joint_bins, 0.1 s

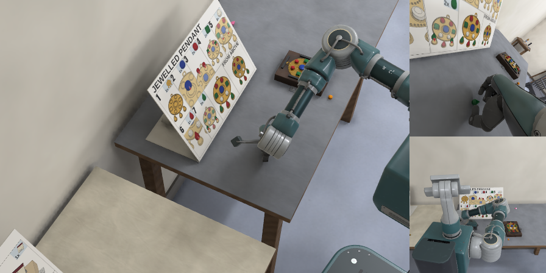R joints 91 10 -112 102 67 -101 149, 479 15 11, 0 0 -100, 58 -81 0, 15, tips 17 26 107, 17 68 108, 6 43 74, -10 40 66, -22 39 59. Torso joints 624. Base. Camera -24 870 1471, 38 -44 -81, -78 -62 -3

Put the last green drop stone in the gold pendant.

127 129 127 129 127 128 129 40 128 128 128 128 128 128 128 128 128 128 128 128 128 128 128 128 128 128 128
